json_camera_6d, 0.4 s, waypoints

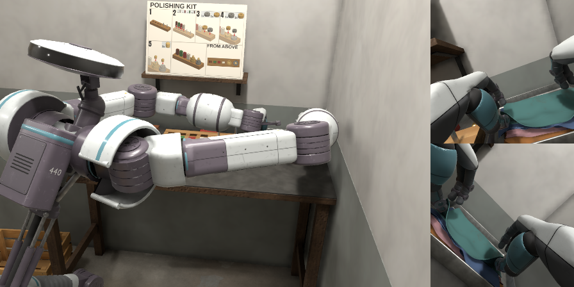R 402 -38 1778, 21 57 79, 2 -81 58, 25, tips 21 35 153, 30 80 155, 5 81 154. L 215 -58 1803, 24 56 79, 0 81 -58, 25, tips 22 -35 153, 30 -81 154, 6 -80 155. Base. Camera 1582, 3 -90 -43
{"right": {"position": [0.402, -0.038, 1.778], "rotation": [-0.977, 0.109, 0.184, 0.019, -0.813, 0.582], "gripper": 0.025, "thumb": [0.021, 0.035, 0.153], "index": [0.030, 0.080, 0.155], "middle": [0.005, 0.081, 0.154]}, "left": {"position": [0.215, -0.058, 1.803], "rotation": [0.970, -0.144, -0.195, 0.004, 0.814, -0.580], "gripper": 0.025, "thumb": [0.022, -0.035, 0.153], "index": [0.030, -0.081, 0.154], "middle": [0.006, -0.080, 0.155]}, "base": [0.000, 0.000, 0.000]}

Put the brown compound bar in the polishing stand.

{"right": {"position": [0.394, -0.042, 1.708], "rotation": [-0.977, 0.105, 0.185, 0.061, -0.694, 0.717], "gripper": 0.026, "thumb": [0.021, 0.036, 0.153], "index": [0.030, 0.080, 0.155], "middle": [0.006, 0.082, 0.154]}, "left": {"position": [0.209, -0.058, 1.731], "rotation": [0.970, -0.150, -0.193, -0.037, 0.692, -0.721], "gripper": 0.026, "thumb": [0.021, -0.035, 0.153], "index": [0.030, -0.081, 0.154], "middle": [0.006, -0.081, 0.154]}, "base": [0.000, 0.000, 0.000]}
